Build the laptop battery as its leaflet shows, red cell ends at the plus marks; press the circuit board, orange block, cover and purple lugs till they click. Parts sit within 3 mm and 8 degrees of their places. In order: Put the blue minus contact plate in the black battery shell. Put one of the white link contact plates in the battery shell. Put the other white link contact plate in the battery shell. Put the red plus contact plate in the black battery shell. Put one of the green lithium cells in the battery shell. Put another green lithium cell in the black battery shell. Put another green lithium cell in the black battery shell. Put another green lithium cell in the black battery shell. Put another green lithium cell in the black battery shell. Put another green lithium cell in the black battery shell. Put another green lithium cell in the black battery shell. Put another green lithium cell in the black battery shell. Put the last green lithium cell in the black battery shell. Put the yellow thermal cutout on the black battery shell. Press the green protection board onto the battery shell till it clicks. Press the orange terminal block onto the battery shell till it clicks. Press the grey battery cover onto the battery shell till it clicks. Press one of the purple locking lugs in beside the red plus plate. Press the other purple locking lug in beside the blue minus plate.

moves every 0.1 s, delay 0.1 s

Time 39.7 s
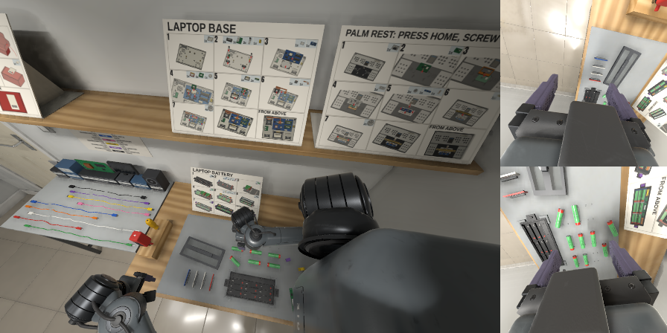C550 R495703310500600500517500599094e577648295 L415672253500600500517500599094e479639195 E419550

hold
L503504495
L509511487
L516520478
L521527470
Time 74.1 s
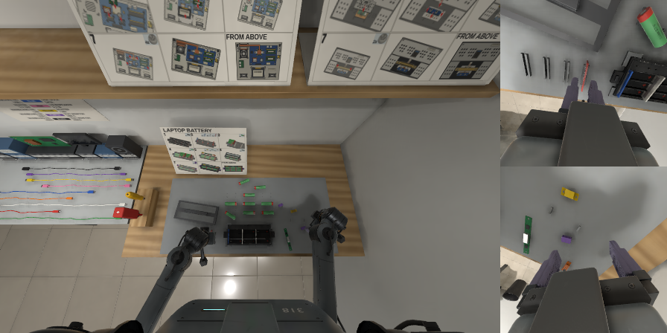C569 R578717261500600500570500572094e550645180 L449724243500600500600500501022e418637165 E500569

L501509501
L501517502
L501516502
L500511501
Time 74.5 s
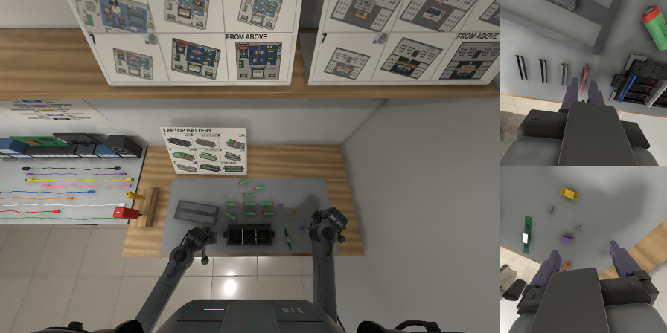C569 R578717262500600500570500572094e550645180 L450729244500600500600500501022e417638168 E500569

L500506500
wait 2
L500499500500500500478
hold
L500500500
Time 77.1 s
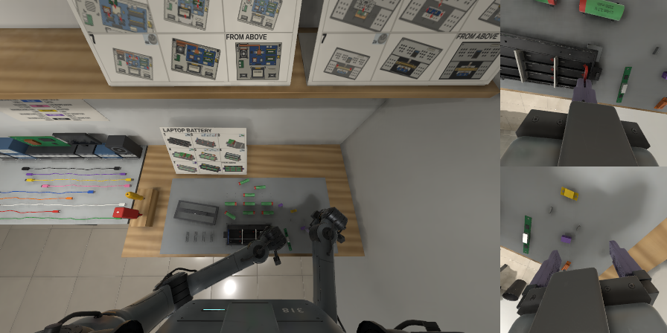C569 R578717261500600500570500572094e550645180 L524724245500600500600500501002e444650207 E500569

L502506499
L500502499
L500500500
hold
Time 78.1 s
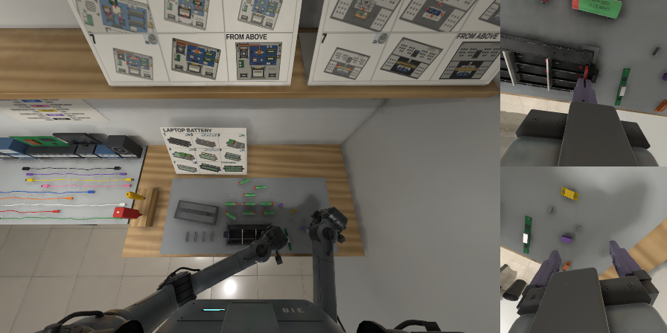C569 R578717261500600500570500572094e550645180 L524726245500600500600500501002e445650207 E500569

L500506500
L500505500
L500505500
L500505500
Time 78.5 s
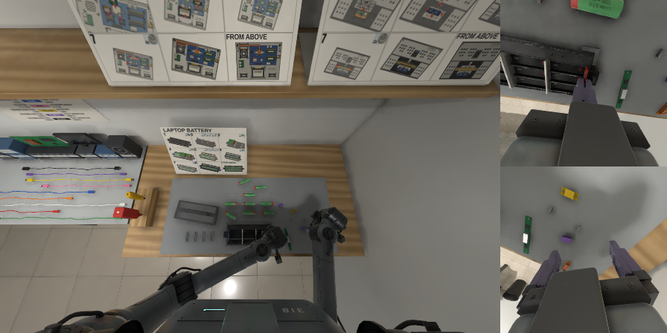C569 R578717261500600500570500572094e550645180 L524729245500600500600500501002e446650207 E500569

L500505500
hold
hold
L499502500500500500528
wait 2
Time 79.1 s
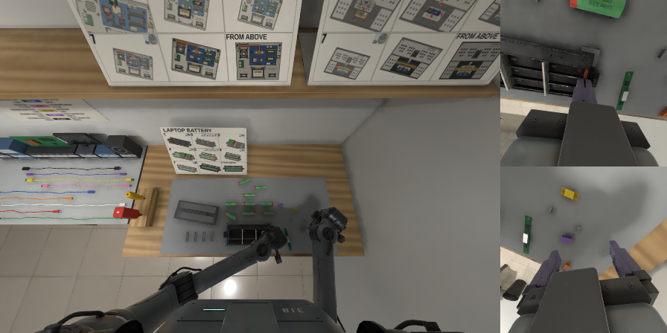C569 R578717261500600500570500572094e550645180 L525730245500600500600500501002e446650207 E500569

hold
hold
hold
L500499500
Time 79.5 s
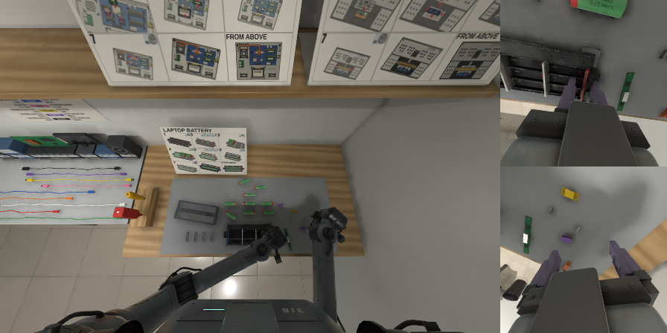C569 R578717261500600500570500572094e550645180 L524731245500600500600500501030e446650207 E500569

L498491502500496500500
L494480505500491500500
L481479515500482500500
L464486528500473500500
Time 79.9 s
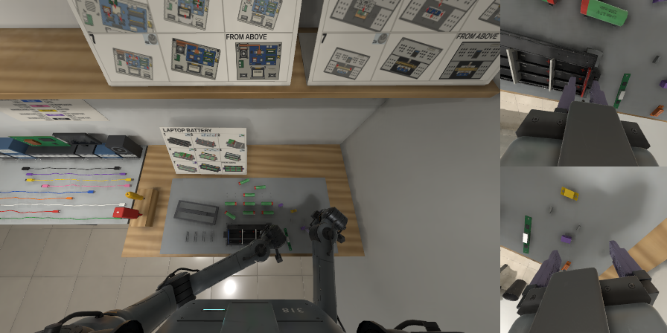C569 R578717261500600500570500572094e550645180 L521724248500600500599500516030e443650206 E500569

L453494537500468501500
L450498539500465501500
L451500539500462500500
L451501539500461500500
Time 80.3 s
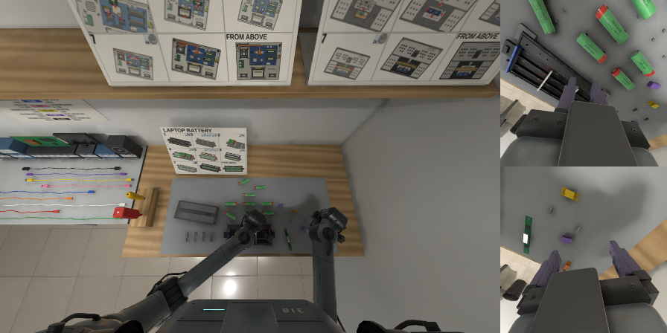C569 R578717261500600500570500572094e550645180 L502722263500600500582500558030e438651203 E500569

L452501538500461501500
L455500537501462501500
L461501532501464501500
L468502525500467500500
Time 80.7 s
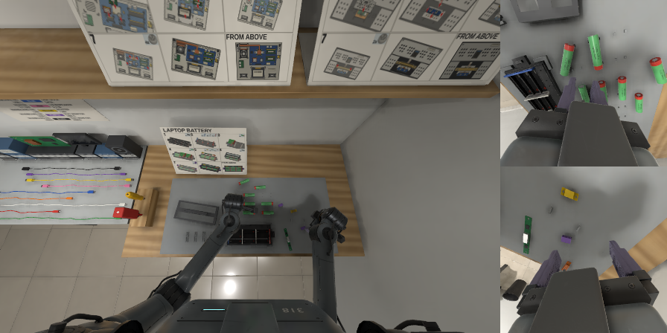C569 R578717261500600500570500572094e550645180 L479722280500600500530500595030e441650202 E500569

L478503517500474500500
L488505510500481501500
L495505504500490501500
hold
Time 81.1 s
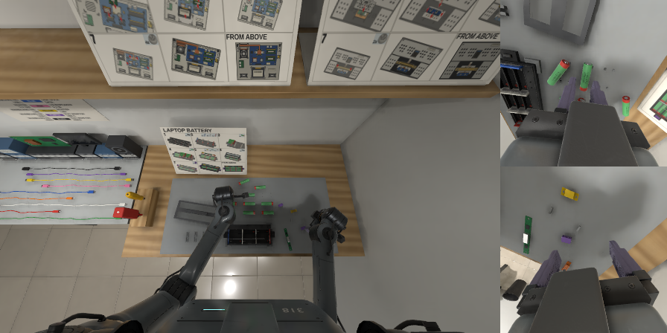C569 R578717261500600500570500572094e550645180 L473724285500600499501501600030e445650204 E500569

hold
L500500500501500500500
hold
L500500500500500500500
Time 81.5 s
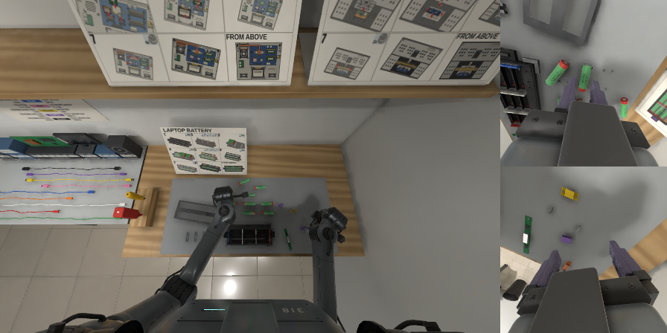C569 R578717261500600500570500572094e550645180 L473724285500600500500500600030e445650204 E500569

hold
L501507501
L501517502
L501519502e508499503
L500515501
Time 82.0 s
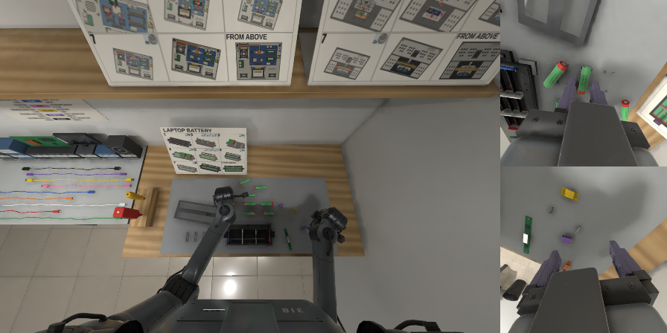C569 R578717261500600500570500572094e550645180 L473729286500600500500500600030e448650205 E500569

L499509500500499500500
hold
hold
hold
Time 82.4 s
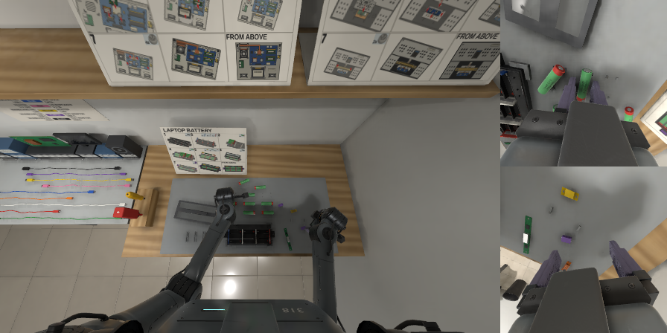C569 R578717261500600500570500572094e550645180 L473732286500600500499500600030e449650205 E500569

L500500500500500500470
hold
hold
hold
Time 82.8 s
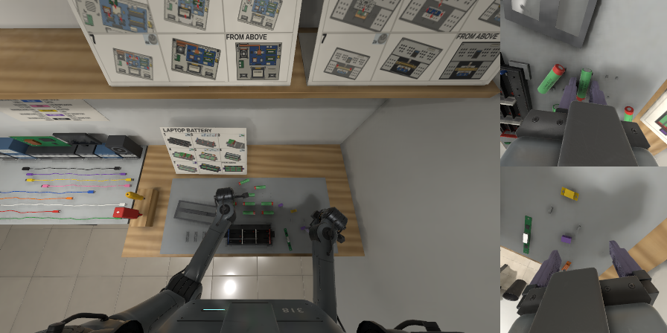C569 R578717261500600500570500572094e550645180 L473732286500600500499500600018e449650205 E500569

hold
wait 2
L500491497
L501479494499500500500
L503477479497500500500
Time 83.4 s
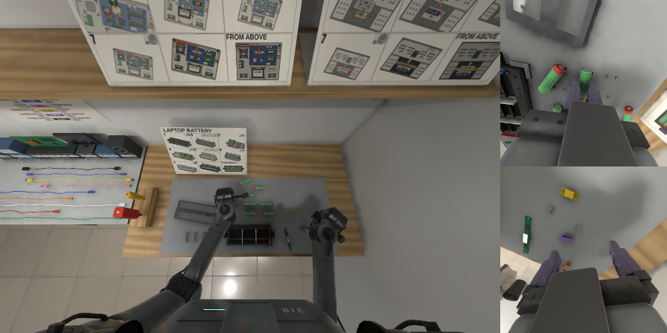C569 R578717261500600500570500572094e550645180 L473731286500600500499500600017e448650205 E500569

L506481460496500500500
L509488445495500500500
L510496439494500500500
L510500441494500500500
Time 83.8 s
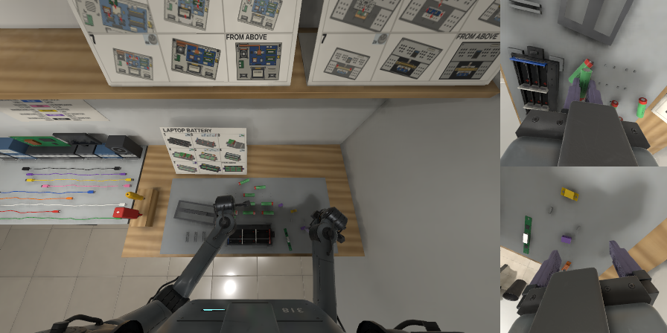C569 R578717261500600500570500572094e550645180 L476722270500600495499505600017e439650196 E500569

L509501445494500500500
L508502453495500500500
L506504462495501500500
L504506475496500500500
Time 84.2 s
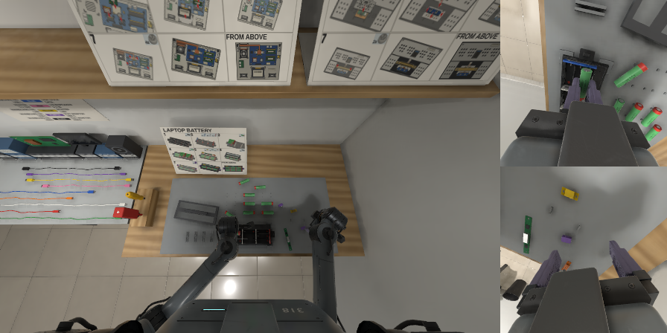C569 R578717261500600500570500572094e550645180 L479723246500599487499513599017e432647184 E500569

L502508487497500500500
L502506495
hold
hold
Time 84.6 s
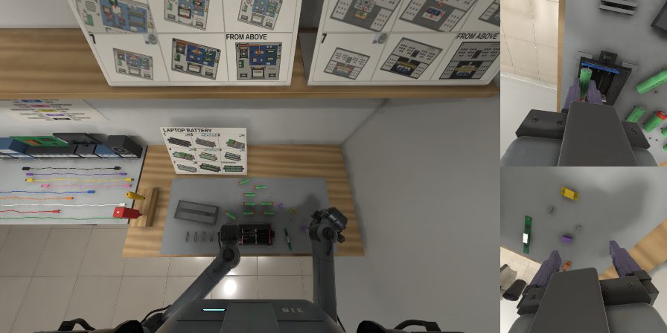C569 R578717261500600500570500572094e550645180 L481725239500598483500517598017e434646181 E500569

hold
hold
L499503500
L499506500
L500509500
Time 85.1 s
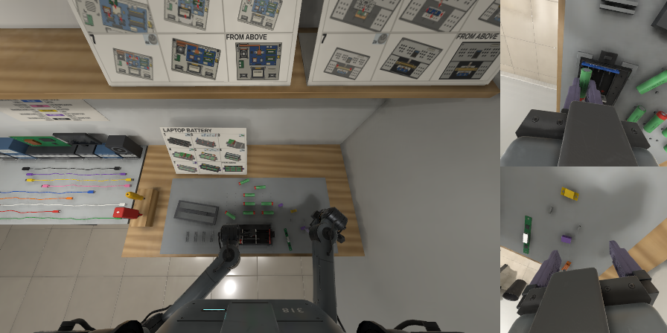C569 R578717261500600500570500572094e550645180 L481726239500598483500517598017e435646180 E500569

L501510501
L500508500
L500505500
L500503500
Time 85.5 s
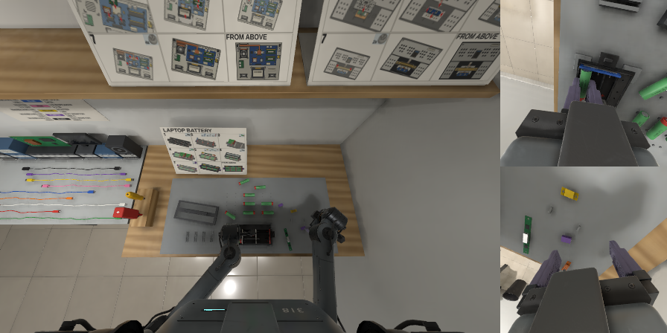C569 R578717261500600500570500572094e550645180 L481730239500598483500517598017e438646179 E500569

L500501500
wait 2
L500500500500500500510
L500500500500500500505
hold
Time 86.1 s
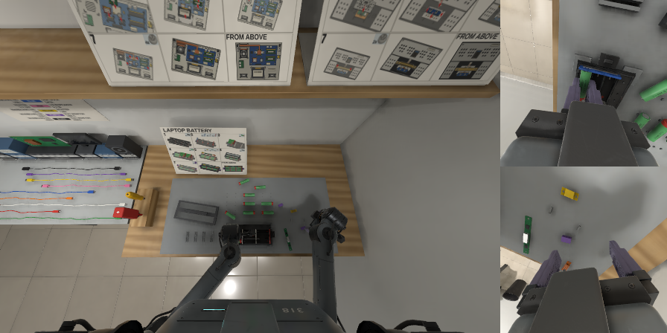C569 R578717261500600500570500572094e550645180 L481731239500598483500517598017e438646179 E500569

hold
hold
hold
L500494502500502500500
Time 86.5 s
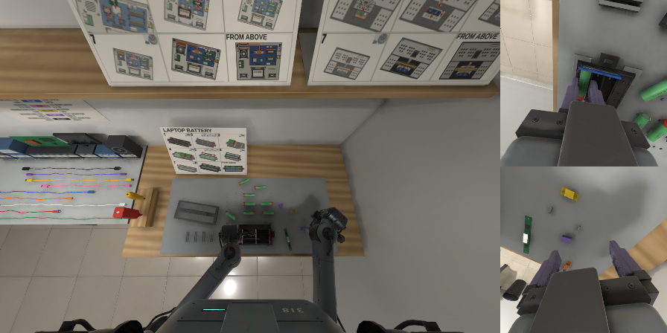C569 R578717261500600500570500572094e550645180 L481731239500598483500517598022e438646179 E500569

L499483504501504500500
L495480517503508500500
L489484536504513500500
L487490548505517499500
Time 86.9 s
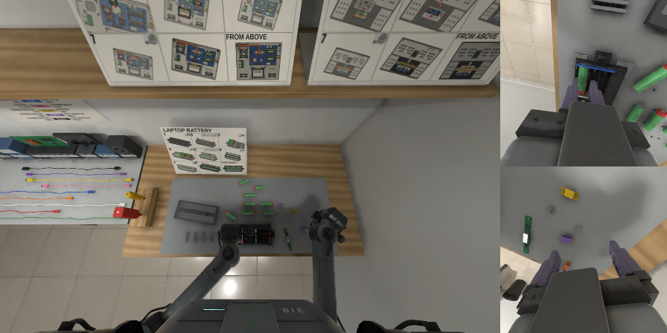C569 R578717261500600500570500572094e550645180 L480725242499599485506515599022e432647183 E500569

L487496550506519498500
L489500544506520498500
L491502536506519498500
L494503526506515498500
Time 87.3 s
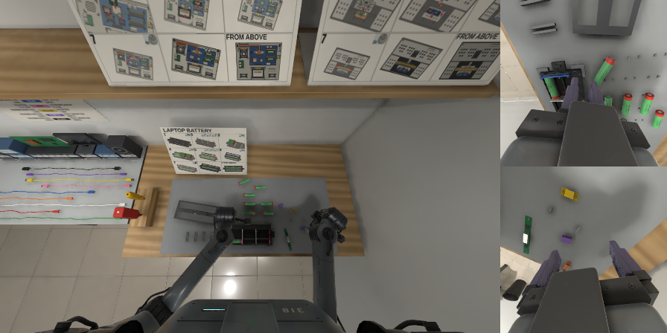C569 R578717261500600500570500572094e550645180 L474723265498600495538505593022e434649192 E500569

L496505514504510498500
L498505506502506499500
hold
L500500501
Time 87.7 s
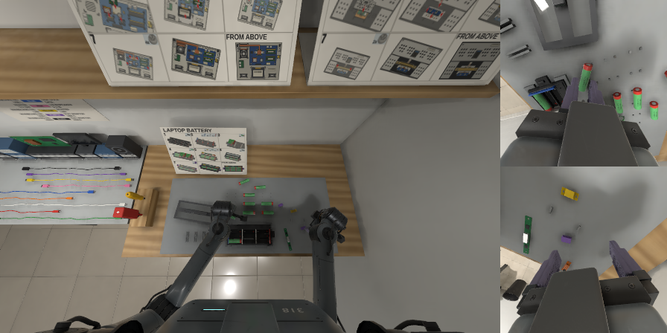C569 R578717261500600500570500572094e550645180 L472725271500600500550500587022e436649192 E500569

hold
hold
L501509500501501502508
L502518500502502504500
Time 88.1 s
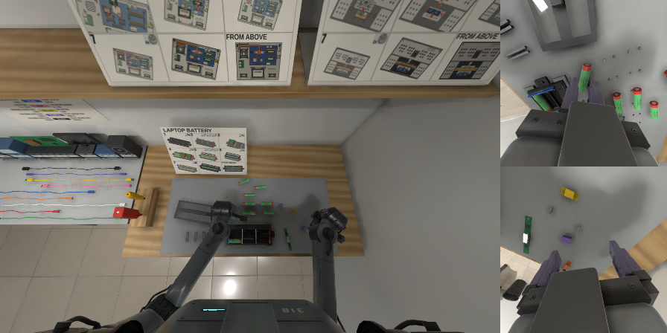C569 R578717261500600500570500572094e550645180 L472726271499600501551500586022e436649193 E500569

L501518500502502503500e496501506
L500513500
L500506500
hold
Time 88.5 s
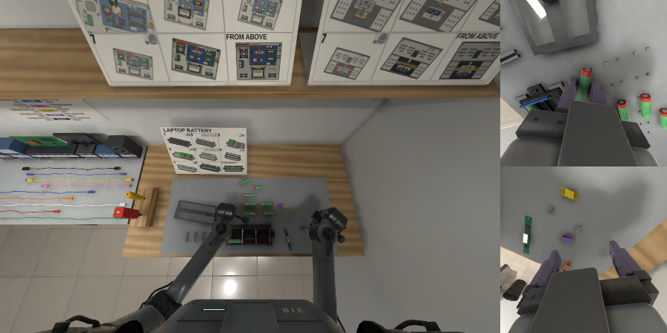C569 R578717261500600500570500572094e550645180 L473732271496600502552500585030e435650194 E500569

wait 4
L500500500500500500470
hold
hold
hold
